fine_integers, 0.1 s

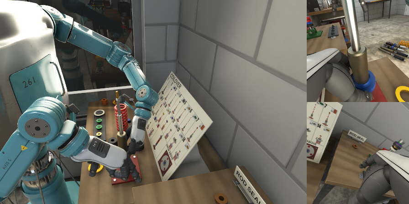R 439 -220 920, 0 14 -99, 100 -4 0, 72, tips 15 -12 123, 16 105 124, 6 44 74. L 403 -18 801, -49 -21 -85, -39 92 0, 34, tips 16 -13 124, 16 -79 125, 6 -44 69. Base. Camera 573 -535 1329, -10 85 -51, 99 12 0
43901,-22032,92024,-21983,-21021,-1491,7204,1513,-1229,12299,1560,10548,12382,612,4400,7396,40348,-1794,80073,5137,-25356,1509,3396,1583,-1259,12441,1555,-7947,12530,646,-4364,6932,0,0,0

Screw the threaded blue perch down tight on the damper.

43914,-22029,92013,-21979,-21018,-1489,7163,1500,-1198,12308,1576,10561,12423,615,4399,7384,40375,-1851,79971,1735,-25811,474,1915,1723,-4213,11836,1850,-4961,11823,646,-4363,6636,-7,2,1
